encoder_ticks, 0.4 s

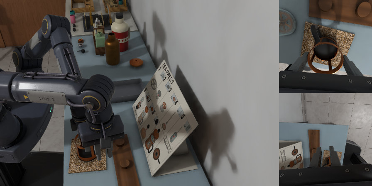R joints 15 31 9 48 -25 97 56, 536 -403 299, 0 0 -100, -92 -39 0, 20. L joints -42 61 10 74 -25 64 82, 410 -175 90, 0 1 -100, 33 -94 -1, 87. Torso joints 458. Base. Camera 657 -877 912, -4 78 -63, 100 6 1
2215,2406,2151,2598,1765,3155,2690,20,1572,2738,2164,2890,1761,2775,2983,87,458,0,0,2048

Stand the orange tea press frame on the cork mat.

2215,2406,2151,2598,1765,3155,2690,20,1573,2738,2164,2891,1761,2774,2982,103,458,0,0,2048
